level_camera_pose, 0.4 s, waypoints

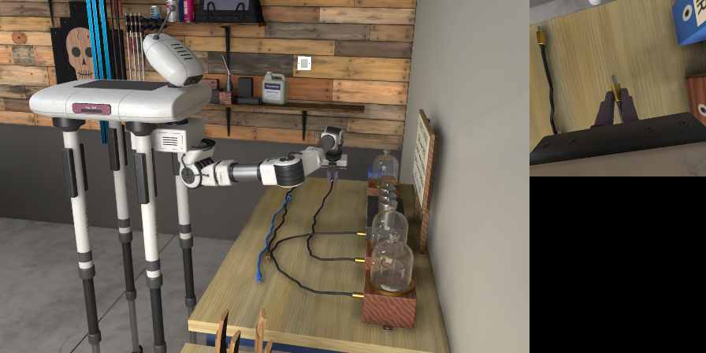R 283 663 1916, 8 92 37, 98 -1 -19, 14. Base. Camera 728, 0 32 95, 100 -1 0
R571666729508592537598499481014 B500500500

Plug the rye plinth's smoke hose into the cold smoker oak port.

R570663708522593531580500440000
